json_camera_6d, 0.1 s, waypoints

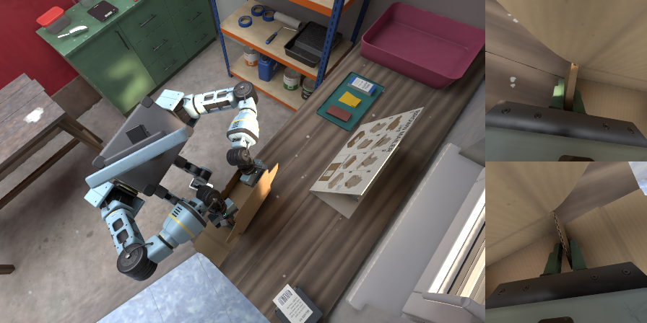R -36 270 988, 43 68 59, -75 64 -19, 18. L 98 105 1040, 55 60 58, -56 78 -28, 9. Base. Camera 1841, -12 -41 -91
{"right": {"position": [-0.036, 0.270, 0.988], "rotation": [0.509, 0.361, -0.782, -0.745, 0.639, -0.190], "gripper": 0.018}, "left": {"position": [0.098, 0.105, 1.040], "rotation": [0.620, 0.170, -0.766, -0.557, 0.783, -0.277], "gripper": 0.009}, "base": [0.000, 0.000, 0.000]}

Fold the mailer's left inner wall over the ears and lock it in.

{"right": {"position": [-0.038, 0.251, 0.946], "rotation": [0.498, 0.360, -0.789, -0.749, 0.636, -0.183], "gripper": 0.030}, "left": {"position": [0.102, 0.113, 1.062], "rotation": [0.580, 0.145, -0.802, -0.563, 0.783, -0.265], "gripper": 0.000}, "base": [0.000, 0.000, 0.001]}
